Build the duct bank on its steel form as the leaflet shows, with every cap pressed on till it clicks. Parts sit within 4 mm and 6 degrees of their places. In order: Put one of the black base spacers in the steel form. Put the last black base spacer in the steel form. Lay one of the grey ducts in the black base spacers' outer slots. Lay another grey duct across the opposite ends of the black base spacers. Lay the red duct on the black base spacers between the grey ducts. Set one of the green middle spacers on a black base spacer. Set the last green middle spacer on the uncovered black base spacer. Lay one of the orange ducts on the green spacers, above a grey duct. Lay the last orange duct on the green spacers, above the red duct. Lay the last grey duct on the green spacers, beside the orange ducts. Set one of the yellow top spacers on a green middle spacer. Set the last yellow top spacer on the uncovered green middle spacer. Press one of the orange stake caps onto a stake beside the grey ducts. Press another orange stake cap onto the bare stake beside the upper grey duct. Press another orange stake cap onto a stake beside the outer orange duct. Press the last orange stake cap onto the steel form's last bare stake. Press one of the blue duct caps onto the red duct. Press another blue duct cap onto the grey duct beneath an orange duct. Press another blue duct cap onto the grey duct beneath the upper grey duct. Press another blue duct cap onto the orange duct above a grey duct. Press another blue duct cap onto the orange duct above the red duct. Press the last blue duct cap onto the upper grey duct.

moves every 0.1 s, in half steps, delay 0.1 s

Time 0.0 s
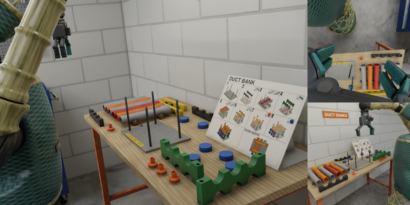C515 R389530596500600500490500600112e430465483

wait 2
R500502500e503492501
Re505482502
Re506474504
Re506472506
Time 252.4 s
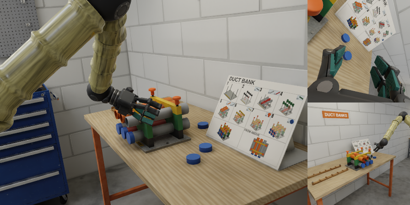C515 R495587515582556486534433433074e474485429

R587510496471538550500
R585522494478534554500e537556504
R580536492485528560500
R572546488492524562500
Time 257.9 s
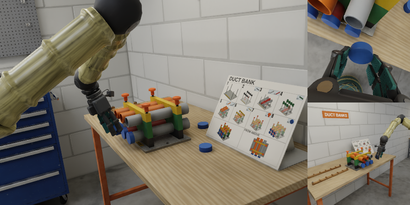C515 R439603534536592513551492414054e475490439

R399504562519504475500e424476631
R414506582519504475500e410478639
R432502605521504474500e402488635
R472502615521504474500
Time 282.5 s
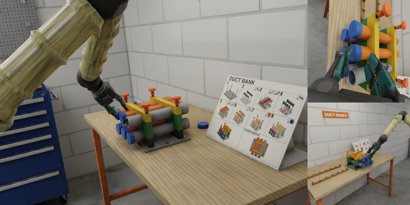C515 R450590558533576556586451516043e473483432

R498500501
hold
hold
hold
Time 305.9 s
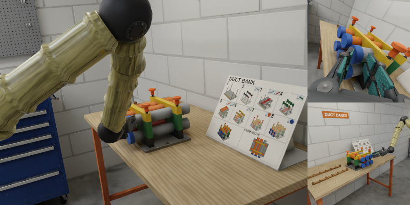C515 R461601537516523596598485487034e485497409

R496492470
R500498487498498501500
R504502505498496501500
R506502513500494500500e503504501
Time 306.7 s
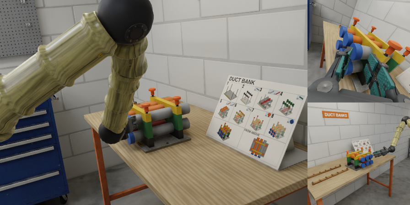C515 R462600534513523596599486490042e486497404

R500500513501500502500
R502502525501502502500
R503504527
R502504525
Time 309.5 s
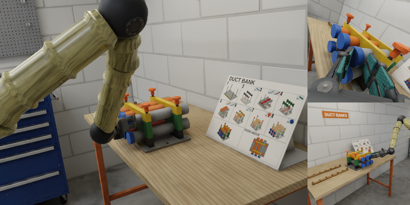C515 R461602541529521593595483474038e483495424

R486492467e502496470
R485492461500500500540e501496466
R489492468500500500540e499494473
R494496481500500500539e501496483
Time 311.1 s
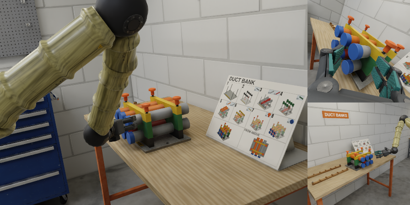C515 R458600533529521593595483474080e483494416

done
